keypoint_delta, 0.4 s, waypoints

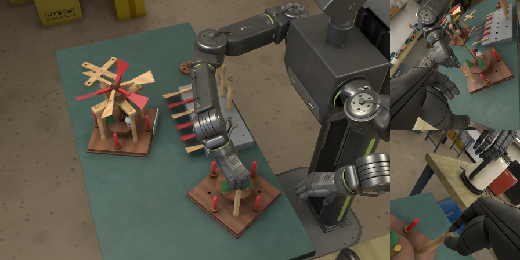R 105 1062 724, 4 100 -3, 66 -5 -75, 2, tips 12 29 104, 13 49 106, 6 38 53, -9 36 48, -18 35 43. L 279 968 622, 0 100 0, 90 0 -43, 36, tips 12 -15 104, 18 -63 105, 3 -64 105, -10 -64 102, -23 -66 92. Base. Camera 1233, -1 75 66, 100 1 0

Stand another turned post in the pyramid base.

R483469535493501508508499490t500493500i499509500m500499503r500499504l501498503 L500500500504500498496500502t500500500i500500500m500499500r500499500 B500500500
